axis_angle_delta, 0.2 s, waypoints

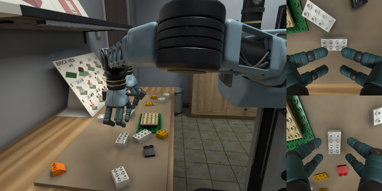R 501 -8 875, 0 0 -100, 99 -11 0, 47, tips 18 -31 131, 19 32 131, -19 31 131, -19 -32 131. L 471 193 875, 0 0 -100, 1 100 0, 20, tips 19 18 109, 19 -18 109, -19 -18 109, -19 18 109. Base. Camera 285 691 1157, 19 -93 -32, -98 -19 -4

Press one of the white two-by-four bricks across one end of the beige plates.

right position: 0.0 -0.3 -1.1; rotation: 0.99 -0.01 -0.11 0.1; gripper: 4.6; thumb: 0.0 -0.1 0.0; index: 0.0 0.0 0.0; middle: 0.0 0.0 0.0; ring: 0.0 0.0 0.0
left position: 0.0 0.0 0.0; rotation: 0.38 -0.21 -0.90 0.1; gripper: 2.0; thumb: 0.0 -0.1 0.0; index: 0.0 0.0 0.0; middle: 0.0 0.0 0.0; ring: 0.0 -0.1 0.0
base: 0.0 0.0 0.0
